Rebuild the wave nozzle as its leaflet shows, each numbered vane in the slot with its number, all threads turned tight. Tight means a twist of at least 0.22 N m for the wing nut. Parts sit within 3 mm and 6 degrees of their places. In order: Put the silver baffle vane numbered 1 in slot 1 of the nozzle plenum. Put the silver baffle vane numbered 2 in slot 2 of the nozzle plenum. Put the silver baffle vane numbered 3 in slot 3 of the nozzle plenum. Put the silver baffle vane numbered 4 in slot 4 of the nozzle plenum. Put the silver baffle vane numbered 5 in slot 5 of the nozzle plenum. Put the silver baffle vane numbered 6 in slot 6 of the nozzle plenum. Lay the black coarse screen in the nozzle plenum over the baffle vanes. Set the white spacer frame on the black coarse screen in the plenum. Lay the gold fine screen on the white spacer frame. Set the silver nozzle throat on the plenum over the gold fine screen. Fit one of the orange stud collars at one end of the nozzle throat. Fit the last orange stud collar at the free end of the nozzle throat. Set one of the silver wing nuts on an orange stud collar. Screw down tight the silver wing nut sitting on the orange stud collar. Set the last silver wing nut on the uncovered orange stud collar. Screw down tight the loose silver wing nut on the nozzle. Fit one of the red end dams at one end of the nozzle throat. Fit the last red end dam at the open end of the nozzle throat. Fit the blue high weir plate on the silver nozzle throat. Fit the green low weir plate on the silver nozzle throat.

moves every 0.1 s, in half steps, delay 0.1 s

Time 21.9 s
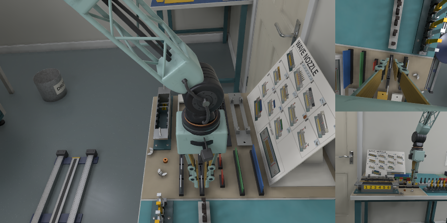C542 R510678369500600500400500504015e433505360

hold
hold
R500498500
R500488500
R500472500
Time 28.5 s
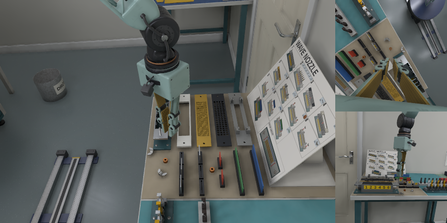C542 R490659401500600501419499558016e415486376

R520500388497438498500
R520502395497442498500
R517510410496450499500
R512528431497464501500
R508542455497476501500
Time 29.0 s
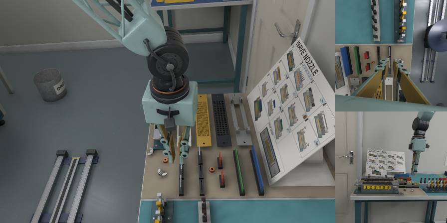C542 R494661373500600501400499510016e419487361

R506546477
R503536492497496498500
R500522500
R499512502
R500506500
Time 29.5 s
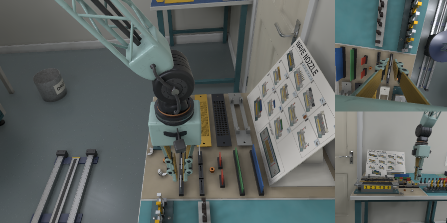C542 R495669370500600500400500504016e423491360

R500504500
hold
hold
hold
R500508500
R500518500
